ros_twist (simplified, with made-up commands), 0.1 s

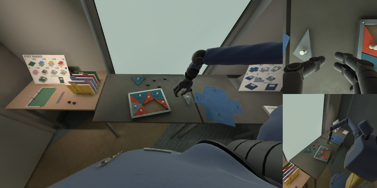R 603 -411 90, 1 2 -100, 0 100 2, 22, tips 0 -23 176, 15 22 178, -15 22 178. Base. Camera 130 -16 769, 60 -6 -80, -11 -99 0

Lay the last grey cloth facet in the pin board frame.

twist: {linear: {x: -0.023, y: -0.244, z: -0.019}, angular: {x: 0.00, y: 0.00, z: 0.00}}
gripper: {position: 0.023}
thumb: {thumb_x: 0.000, thumb_y: 0.000, thumb_z: 0.000}
index: {index_x: 0.000, index_y: 0.000, index_z: 0.000}
middle: {middle_x: 0.000, middle_y: 0.000, middle_z: 0.000}
cmd_vel: {linear: {x: 0.000, y: 0.000}, angular: {z: 0.00}}
